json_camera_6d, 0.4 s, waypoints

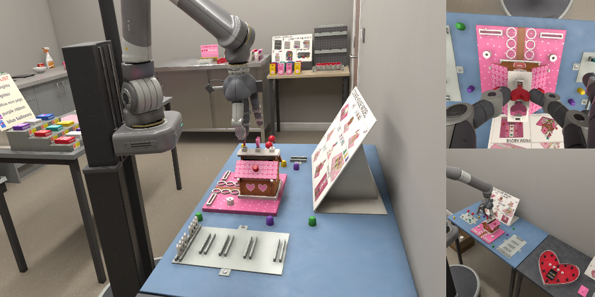R 61 -50 1106, 9 93 35, 27 -36 89, 24, tips 0 -26 175, 30 98 176, 0 22 177, -30 106 172. Base. Camera 546, -9 -93 -34
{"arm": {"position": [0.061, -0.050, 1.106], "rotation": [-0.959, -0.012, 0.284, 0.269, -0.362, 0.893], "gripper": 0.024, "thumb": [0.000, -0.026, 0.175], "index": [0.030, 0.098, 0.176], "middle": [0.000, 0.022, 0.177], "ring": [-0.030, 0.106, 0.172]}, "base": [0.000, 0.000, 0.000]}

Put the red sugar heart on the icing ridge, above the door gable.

{"arm": {"position": [0.061, -0.042, 1.109], "rotation": [-0.958, -0.008, 0.285, 0.271, -0.340, 0.901], "gripper": 0.009, "thumb": [0.000, -0.015, 0.172], "index": [0.030, 0.098, 0.175], "middle": [0.000, 0.005, 0.172], "ring": [-0.030, 0.108, 0.170]}, "base": [0.000, 0.000, 0.000]}
